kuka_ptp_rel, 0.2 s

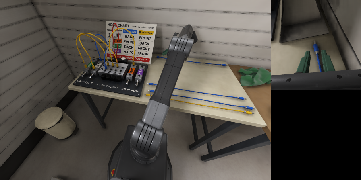R joints 13 65 21 50 97 89, 790 -39 57, 10 75 -65, 99 -13 0, 26. Torso joints 287. Base. Head 13 48. Camera -90 17 507, 65 15 -74, 23 -97 0

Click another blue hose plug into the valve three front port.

PTP_REL {A1 -1.01, A2 0.36, A3 1.03, A4 0.39, A5 -1.52, A6 -0.19}
